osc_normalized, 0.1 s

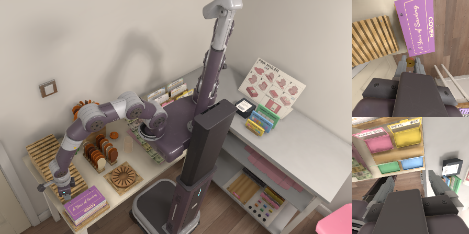R 206 -421 371, 0 1 -100, 1 -100 -1, 94. L 129 621 183, 0 -1 -100, -92 39 0, 23. Base. Camera -582 822 1434, 44 -55 -71, -68 -72 13

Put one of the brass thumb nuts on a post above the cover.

[0.000, 0.000, 0.000, 0.000, 0.000, 0.000, -1.00, 0.001, 0.004, -0.065, 0.000, 0.000, 0.000, 1.00, 0.000, 0.000, 0.000]
